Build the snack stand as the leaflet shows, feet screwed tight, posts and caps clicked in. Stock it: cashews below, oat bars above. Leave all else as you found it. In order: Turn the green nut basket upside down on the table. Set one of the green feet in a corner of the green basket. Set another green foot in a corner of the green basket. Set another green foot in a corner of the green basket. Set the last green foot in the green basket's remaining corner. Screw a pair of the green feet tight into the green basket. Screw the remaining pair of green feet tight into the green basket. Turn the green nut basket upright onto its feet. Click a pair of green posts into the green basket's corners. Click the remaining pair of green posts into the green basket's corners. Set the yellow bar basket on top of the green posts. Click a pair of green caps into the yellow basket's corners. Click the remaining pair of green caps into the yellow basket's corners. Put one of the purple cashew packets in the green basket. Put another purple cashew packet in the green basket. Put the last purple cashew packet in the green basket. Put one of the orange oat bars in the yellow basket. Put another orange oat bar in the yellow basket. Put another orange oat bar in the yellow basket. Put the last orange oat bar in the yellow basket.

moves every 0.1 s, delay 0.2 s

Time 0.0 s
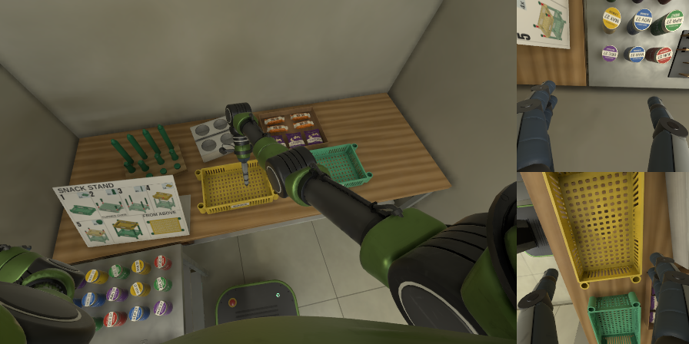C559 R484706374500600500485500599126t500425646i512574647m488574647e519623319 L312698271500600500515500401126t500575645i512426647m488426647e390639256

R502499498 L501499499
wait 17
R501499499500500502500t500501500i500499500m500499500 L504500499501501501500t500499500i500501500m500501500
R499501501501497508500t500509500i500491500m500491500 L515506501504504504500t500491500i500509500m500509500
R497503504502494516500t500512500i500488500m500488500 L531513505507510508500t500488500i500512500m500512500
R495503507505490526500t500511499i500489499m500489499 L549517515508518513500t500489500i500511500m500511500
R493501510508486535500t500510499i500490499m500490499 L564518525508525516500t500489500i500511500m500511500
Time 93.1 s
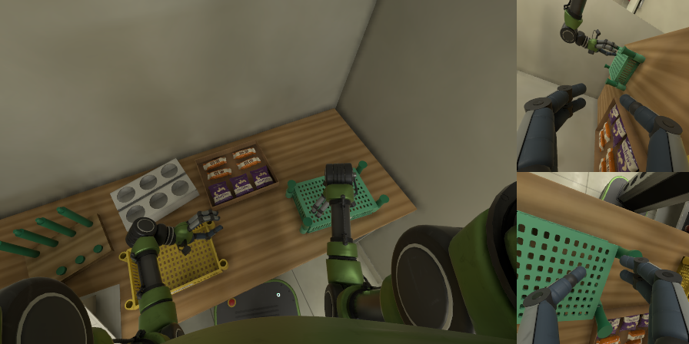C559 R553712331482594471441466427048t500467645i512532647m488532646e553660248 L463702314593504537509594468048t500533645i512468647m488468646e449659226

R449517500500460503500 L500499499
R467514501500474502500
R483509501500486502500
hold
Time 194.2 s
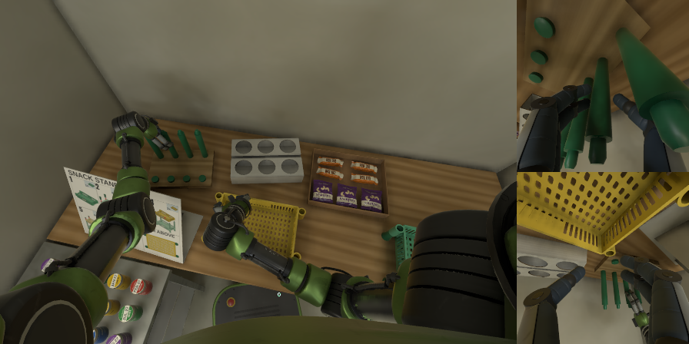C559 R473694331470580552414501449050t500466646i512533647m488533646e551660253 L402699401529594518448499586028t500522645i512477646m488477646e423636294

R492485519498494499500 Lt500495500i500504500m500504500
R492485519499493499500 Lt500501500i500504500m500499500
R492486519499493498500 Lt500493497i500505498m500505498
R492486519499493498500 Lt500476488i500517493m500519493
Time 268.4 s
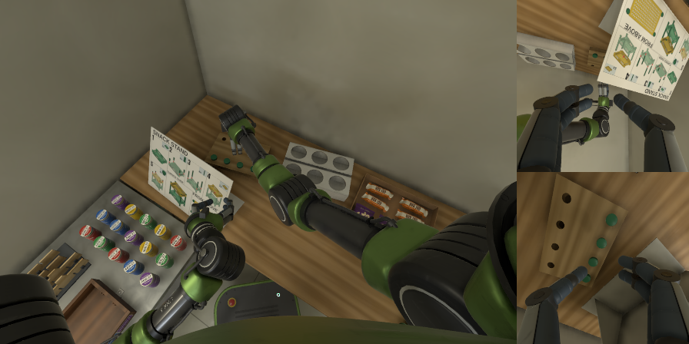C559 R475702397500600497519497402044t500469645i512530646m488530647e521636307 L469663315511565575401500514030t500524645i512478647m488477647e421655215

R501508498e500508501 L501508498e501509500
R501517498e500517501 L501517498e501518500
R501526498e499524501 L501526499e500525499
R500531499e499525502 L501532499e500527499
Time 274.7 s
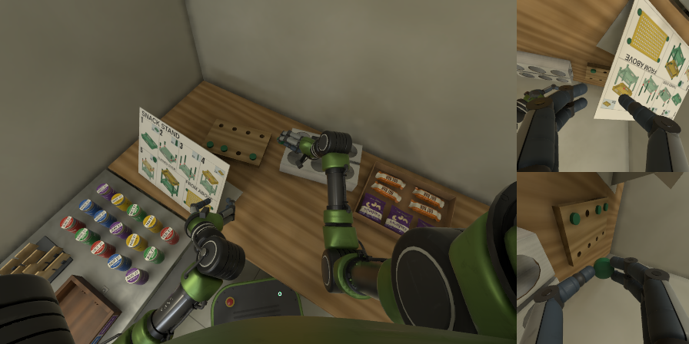C559 R525678385432536564460409509021t500480644i512518646m488518647e553659267 L469663315511565575401500514044t500531645i512470647m488470647e421655215

R524494491485544530500
R523495492485544530500
R522495493485544530500
R521496493485544530500
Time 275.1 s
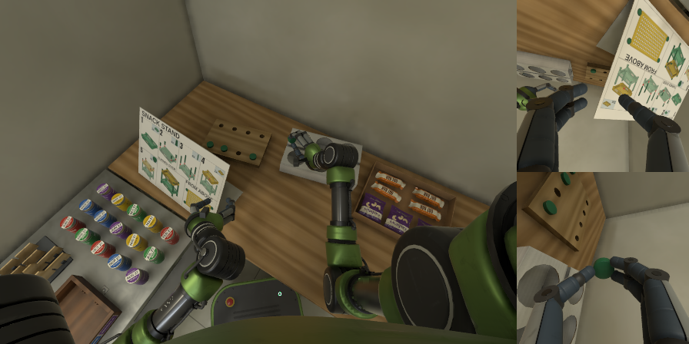C559 R533675384459530586503406535021t500480644i512518646m488518647e553660257 L469663315511565575401500514044t500531645i512470647m488470647e421655216

R520497493484544530500
R519497494484544530500
R519498494484544530500
R519499495484543531500
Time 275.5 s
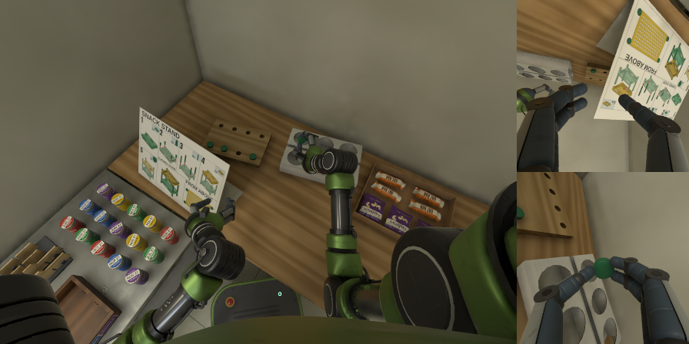C559 R541675382493538592550422537021t500480644i512518646m488518647e552660254 L469663315511565575401500514044t500531645i512470647m488470647e421655216

R518499495484543531500
R518500496484543531500
R518500496484543531500
R518500496484543531500
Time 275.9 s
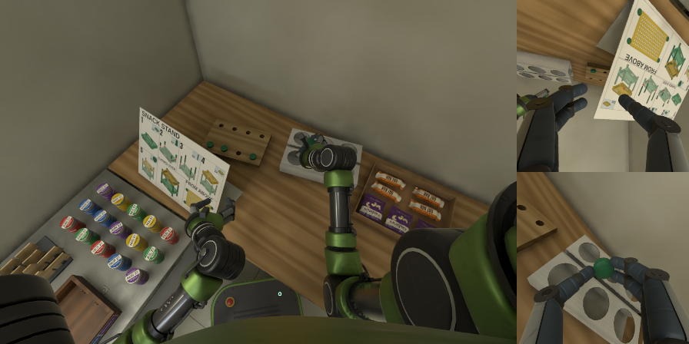C559 R547675381519557580585450515021t500480644i512518646m488518647e552660256 L469663315511565575401500514044t500531645i512470647m488470647e421655216

R518500496484544531500
R518500496484544531500
R519500497485544531500
R520500496486544531500
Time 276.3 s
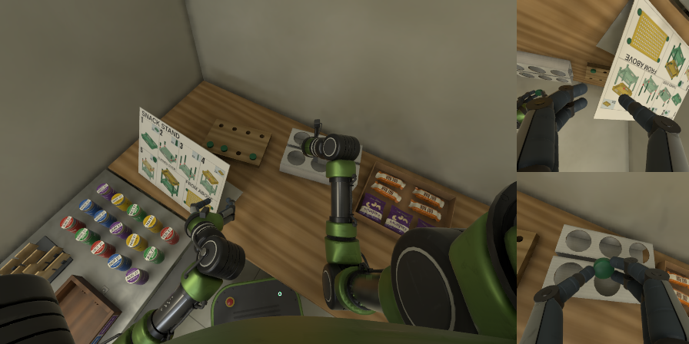C559 R554676379529578556595481477021t500480644i512518646m488518647e553659263 L469663315511565575401500514044t500531645i512470647m488470647e421655216

R520498496487544531500
R521497496488545531500
R522496496489545531500
R523495496491545529500
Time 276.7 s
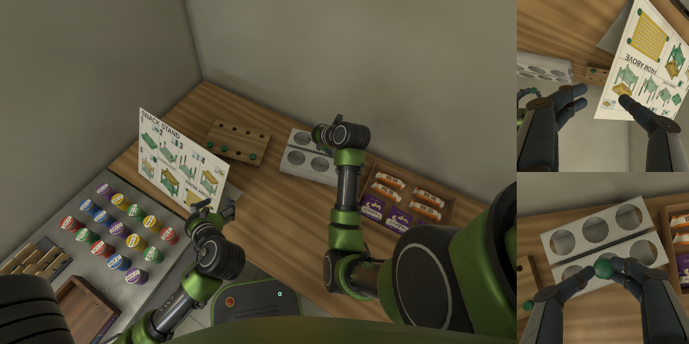C559 R560676378520593530576505435021t500480644i512518646m488518647e554658270 L469663315511565575401500514044t500531645i512470647m488470647e421655215

R521494497493540526500
R517494497495533521500
R511495497497522514500
R506496498498512507500
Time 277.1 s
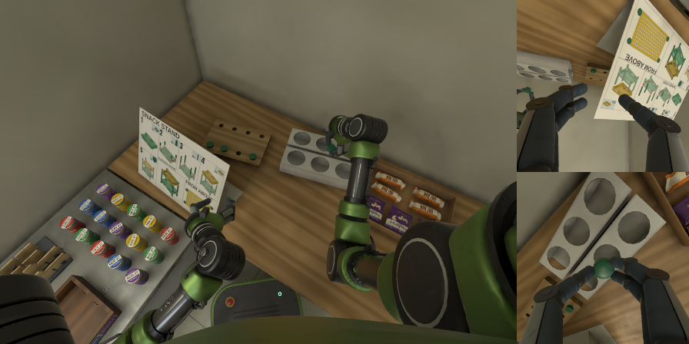C559 R566675377501599516536514408021t500480644i512518646m488518647e557657274 L469663315511565575401500514044t500531645i512470647m488470647e421655215

R502498499
hold
hold
hold
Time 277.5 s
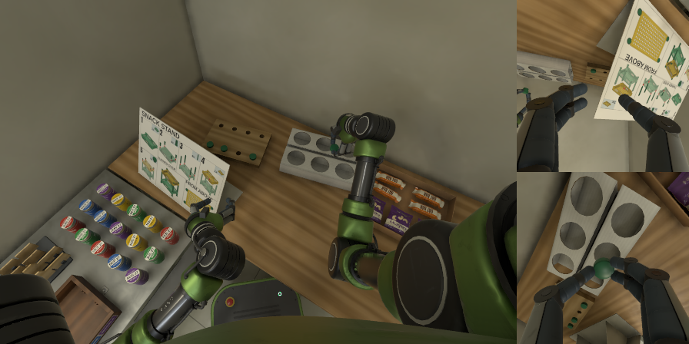C559 R568674377496599514525514404021t500480644i512518646m488518647e557657275 L469663315511565575401500514044t500531645i512470647m488470647e421655215

hold
hold
R499499498 L499499498
hold
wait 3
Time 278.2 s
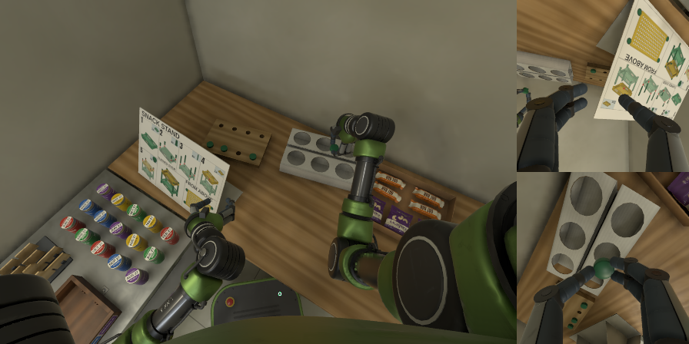C559 R568674376497599514525514404021t500480644i512518646m488518647e557657275 L469662315511565575401500514044t500531645i512470647m488470647e421655215

R500497499 L500498499
R500490499e500491500 L500491499e500491500
R500481499e500482500 L500482499e500482500
R500472499e500474501 L500472499e501475500
R500468499e501472502 L500468499e501473501
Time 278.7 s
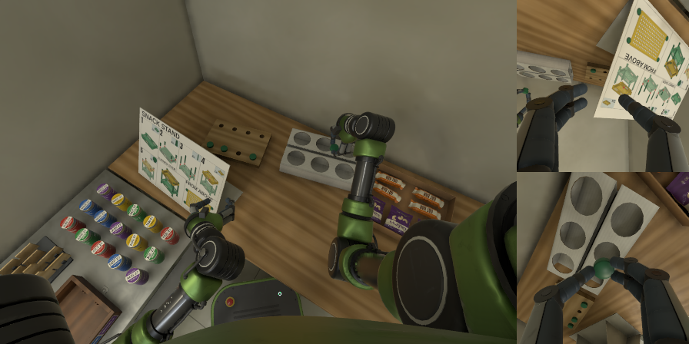C559 R568674376497599514525514404021t500480644i512518646m488518647e557657275 L469662315511565575401500514044t500531645i512470647m488470647e421655215

R500467499e501472502 L499467499e502473501
R500471499e500472500 L499472499e500472500
R500480499e500476498 L500480499e499474498
hold
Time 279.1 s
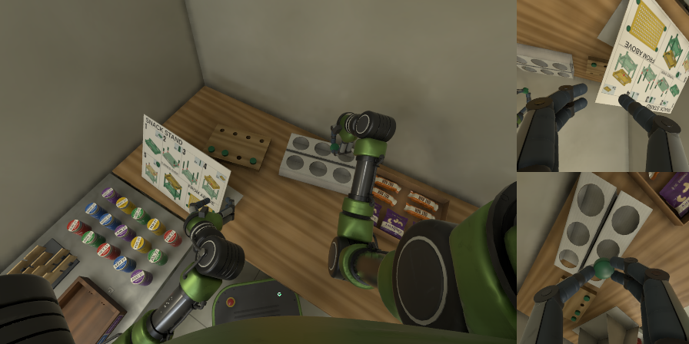C559 R568672376497599514525514404021t500480644i512518646m488518647e557657276 L469661315511565575401500514044t500531645i512470647m488470647e421655216

hold
hold
hold
Ri500487495
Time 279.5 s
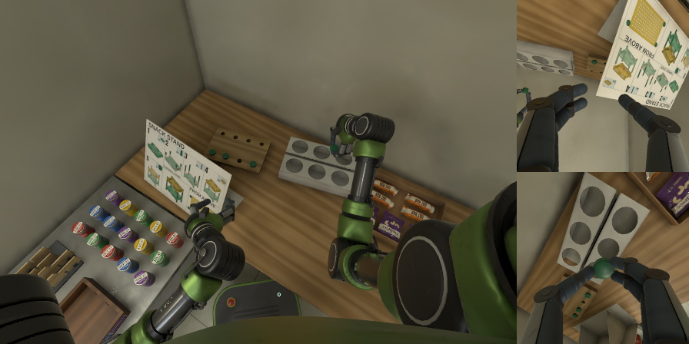C559 R568674376496599514525514404021t500480644i512518646m488518647e557657275 L469663315511565575401500514044t500531645i512470647m488470647e421655215

B500500494
B501499482
B502498469
B502497458
Rt500509497i500491497m500490497 B502496448
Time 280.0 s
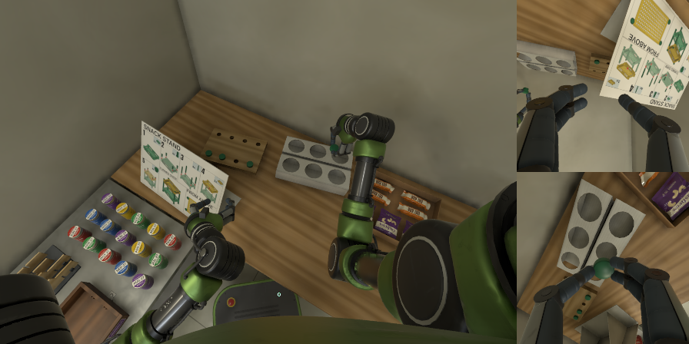C559 R568674377497599514525514404021t500480644i512518646m488518647e558657275 L469663315511565575401500514044t500531645i512470647m488470647e421655216

B503495439
B503494432
B503494427
B503495423
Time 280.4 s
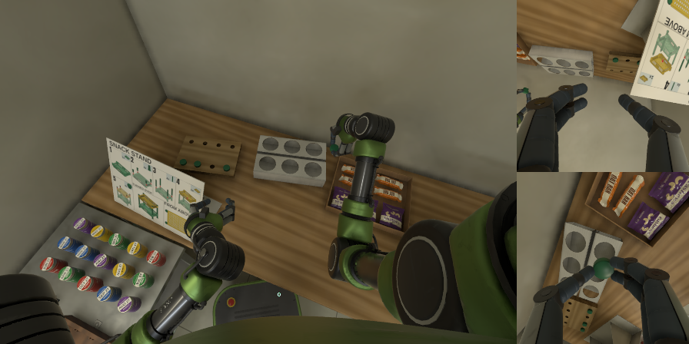C559 R568674376497599514525514404021t500480644i512518646m488518647e557657275 L469663315511565575401500514044t500531645i512470647m488470647e421655215

B503495422
B503494424
B503494428
B503495434
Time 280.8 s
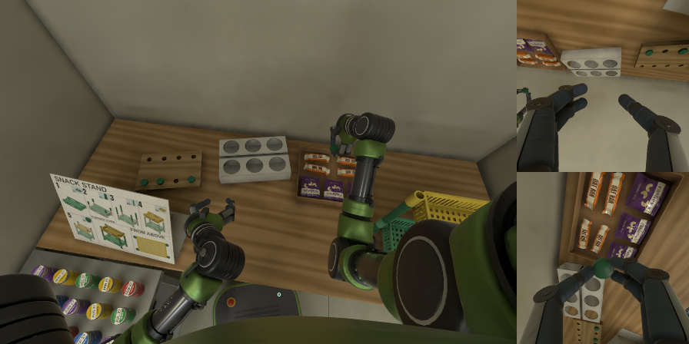C559 R568674376496599514525514404021t500480644i512518646m488518647e557657275 L469663315511565575401500514044t500531645i512470647m488470647e421655215

B503496441
B502497450
B501497461
B501498473
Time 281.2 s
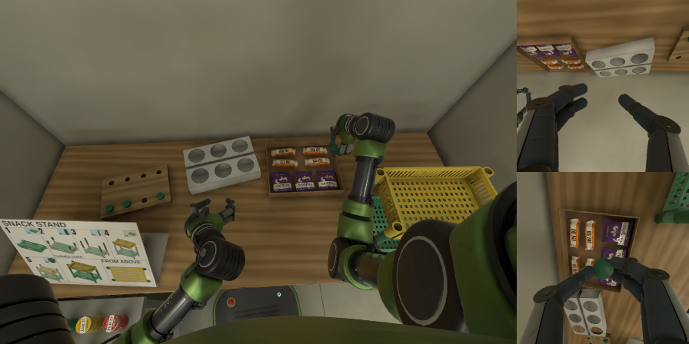C559 R567674376496599514525514404021t500480644i512518646m488518647e557657274 L469663315510565575401500514044t500531645i512470647m488470647e420655215

B501499485
hold
hold
hold
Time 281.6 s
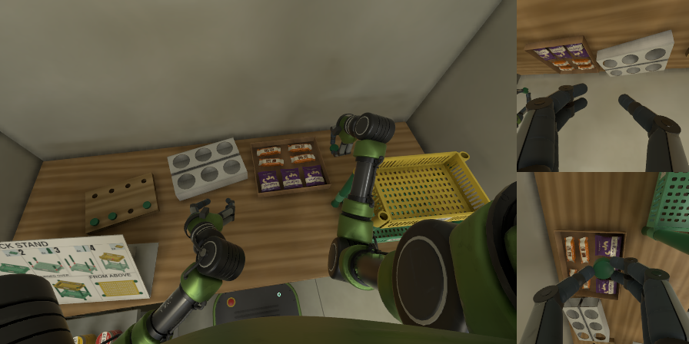C559 R567674376496599514525514404021t500480644i512518646m488518647e557657275 L469663315510565575401500514044t500531645i512470647m488470647e421655215

hold
hold
hold
R507488503497503494500 L485504500500492499500
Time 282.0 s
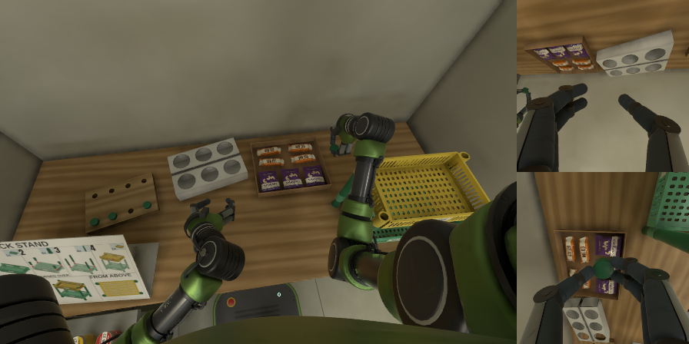C559 R568674376497599514525514404021t500480644i512518646m488518647e557657275 L469663315511565575401500514044t500531645i512470647m488470647e421655215

R514476509493507487500 L468508501499483498500
R526462518488511480500 L448514505497474497500
R536455526484515477500 L434519508494469497500
R548455530481518480500t500510497 L426523512492468498500
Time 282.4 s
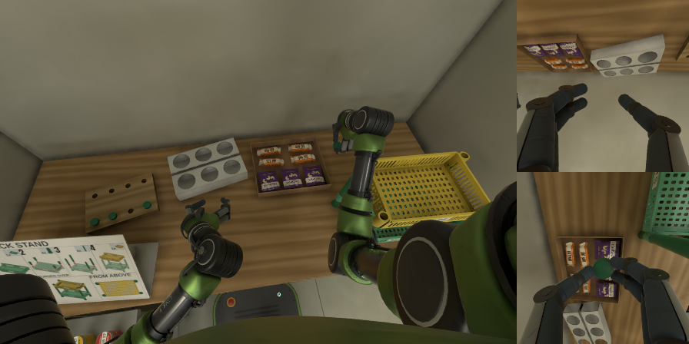C559 R572669379508599508521506402021t500480644i512518646m488518647e558655282 L461665316501566575400502500044t500531645i512470647m488470647e422655214

R557459530481519485500t500512496i500489496m500488496 L423526514489470498500
R567465522484517494500t500514495i500488495m500487495 L423529516487474499500
R573470511488514502500t500515495 L424531516485478499500
R575473498493510509500 L425534515483480498500
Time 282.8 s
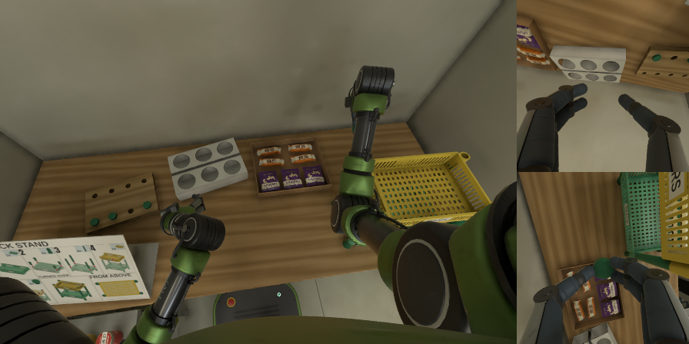C559 R589656388525596484501484401021t500480644i512518646m488518646e562643305 L437673320480574565406503467044t500531645i512470647m488470647e434656212

R575474486498506512500t500512496i500490496m500489496 L425536514482481497500
R574475476502501514500t500510497i500492497m500491497 L424538513482481496500
R572475469505498513500 L423539511483481494500
R569476463508495512500 L422539509484480492500
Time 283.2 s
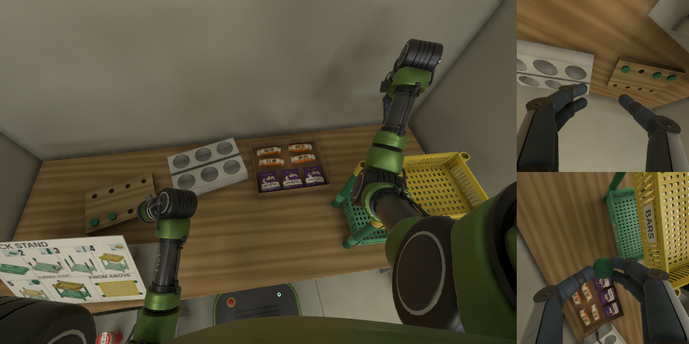C559 R613648386512597477494478403021t500480645i512518645m488517646e577634312 L412685324471585544415498447044t500531645i512470647m488470647e443659225

R566477458511493511500 L421538507484479489500
R565480454513491509500 L419535505486477486500
R563483451515489507500 L418532503488475483500
R562488448517487505500 L416528502490474481500
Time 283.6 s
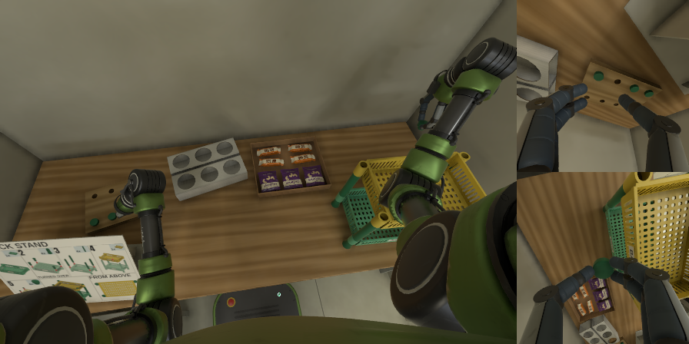C559 R635641374501599488503488401021t500479645i512518645m488517646e592631306 L387698326473594522429496430044t500531645i512470647m488470647e440659245

R559493447518486503500 L416525502491473480500
R550502453517487501500 L422524502493475480500
R538510462514489499500 L434524501494479482500
R523516476509493499500 L456526500497486488500
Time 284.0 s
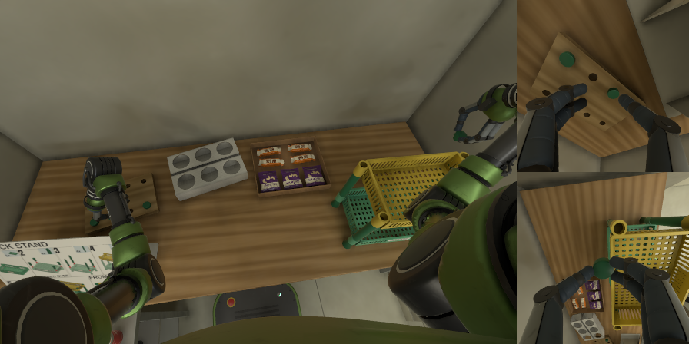C559 R654639359496600506518507402021t500479645i512518645m488517646e604632293 L362707327491599506452501413044t500531645i512470647m488470647e422652266

R511517487 L477526499
R504513495 L492520498
L498510499500499500500
hold
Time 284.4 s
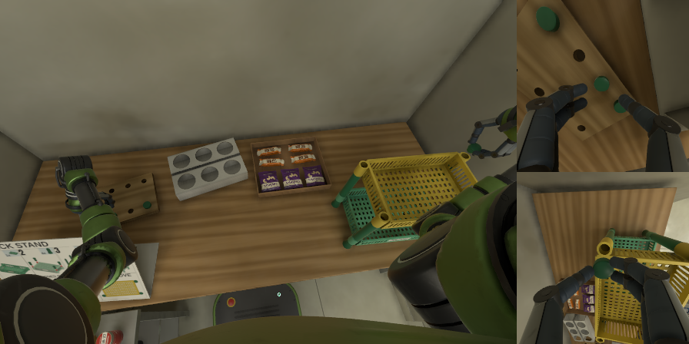C559 R660644354496599514524514404021t500479645i512518645m488517646e605635287 L351715327501600503463503407044t500531645i512470647m488470647e411644275

hold
L500500499
hold
hold
hold
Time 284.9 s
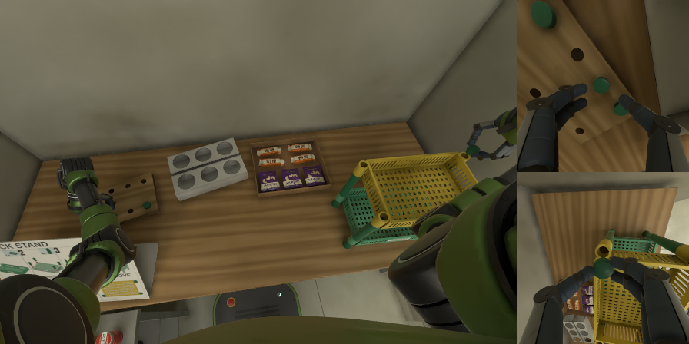C559 R660644354496599514524514404021t500479645i512518645m488517646e605635287 L351716327501600503463503407044t500531645i512470647m488470647e411644276

R499499499
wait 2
L500505499
L500511499
L500519499
L500524500t500496500i500505500m500505500
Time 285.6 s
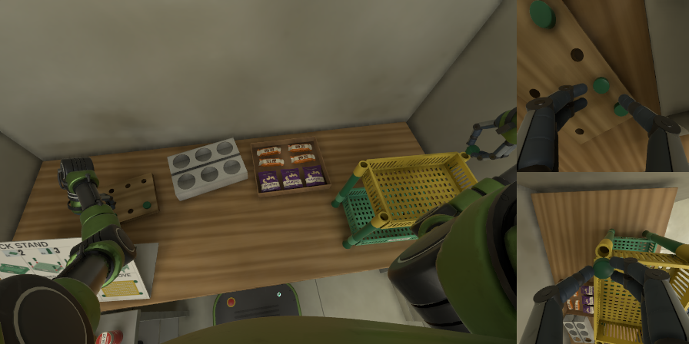C559 R660644354497599514524514404021t500479645i512518645m488517646e605635287 L351718327501600503463503407044t500531645i512470647m488470647e410644276

L500523500t500495500i500506500
L500519500i500506500m500506500
L501512499t500495500i500506500m500506500
Lt500495500i500506500m500506500
